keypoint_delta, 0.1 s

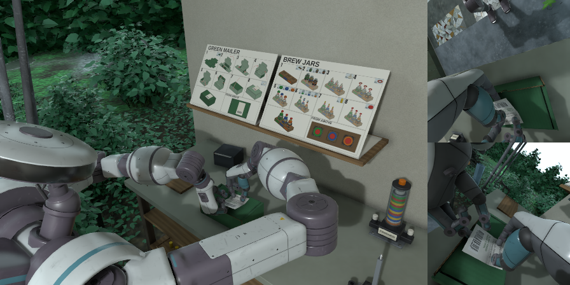R 43 827 1104, 0 100 0, -74 0 67, 12, tips 22 35 153, 24 79 155, 9 54 93. L -14 807 1047, 56 52 64, 2 -78 62, 12, tips 21 -37 154, 22 -85 155, 9 -54 90. Camera 918, -3 46 89, 100 7 0

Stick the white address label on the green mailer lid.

R501510500498500503505500497t500502500i498503501m500500500 L493499493501506495501499501t500500500i500503499m500499503
